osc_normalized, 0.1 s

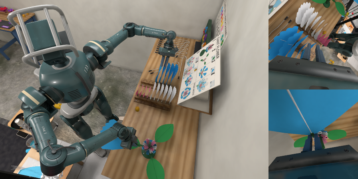R 496 -39 965, 34 16 -93, -30 95 5, 9. L 375 514 1092, 11 -51 -86, -73 -62 28, 17. Base. Camera 665 -245 1877, -35 47 -81, 83 56 -3

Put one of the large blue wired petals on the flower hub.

[-0.001, -0.022, -0.046, -0.015, -0.011, 0.147, 1.00, -0.048, 0.113, -0.033, 0.077, 0.017, -0.092, 0.70, 0.000, 0.000, 0.000]
